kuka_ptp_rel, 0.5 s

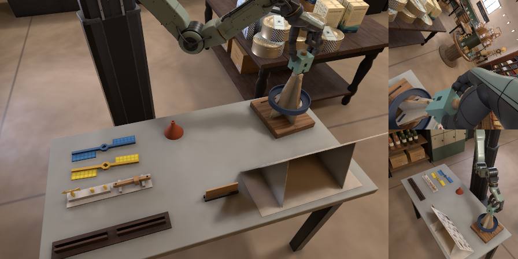R joints -48 37 94 6 -90 -39, 532 526 335, 34 -6 -94, 14 99 -1, 52, tips 20 20 149, 31 91 150, 8 92 150, -13 51 67. Torso joints 715. Camera 1079 -274 876, -58 35 -74, 51 86 0

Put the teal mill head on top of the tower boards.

PTP_REL {A1 -0.31, A2 -0.82, A3 -2.32, A4 -0.93, A5 3.32, A6 0.86}
GRIP(37.2)
